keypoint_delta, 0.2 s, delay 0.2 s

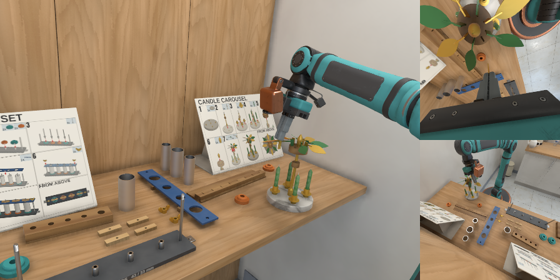R 234 279 920, -26 96 -11, 44 1 -90, 1. Camera 517, 3 32 95, 100 -8 0

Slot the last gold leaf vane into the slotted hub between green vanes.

R552493534508499474511499487
